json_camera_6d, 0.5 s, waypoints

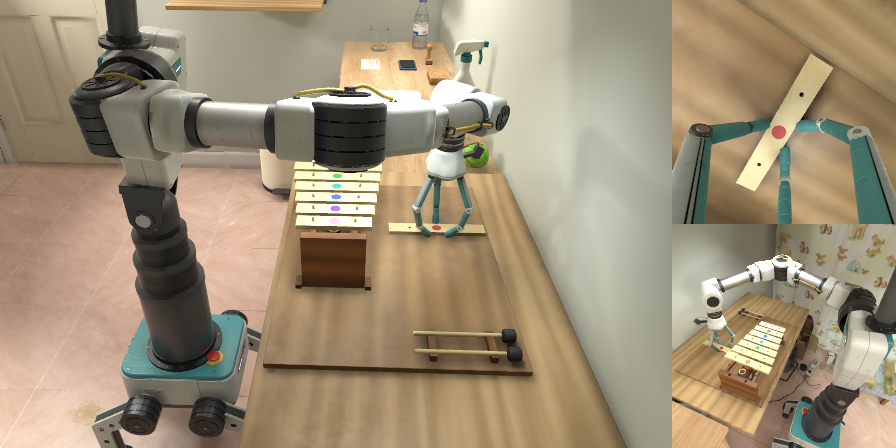R 222 12 1165, 0 82 57, -3 57 -82, 38, tips 0 -28 199, 20 13 198, -20 13 198. Base. Camera 699, 0 -82 -57
{"arm": {"position": [0.222, 0.012, 1.165], "rotation": [0.999, 0.018, -0.029, -0.034, 0.574, -0.818], "gripper": 0.038, "thumb": [0.000, -0.028, 0.199], "index": [0.020, 0.013, 0.198], "middle": [-0.020, 0.013, 0.198]}, "base": [0.000, 0.000, 0.000]}

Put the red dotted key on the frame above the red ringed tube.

{"arm": {"position": [0.222, 0.007, 1.162], "rotation": [0.999, 0.018, -0.027, -0.032, 0.566, -0.824], "gripper": 0.021, "thumb": [0.000, -0.020, 0.197], "index": [0.016, 0.006, 0.197], "middle": [-0.017, 0.006, 0.197]}, "base": [0.000, 0.000, 0.000]}
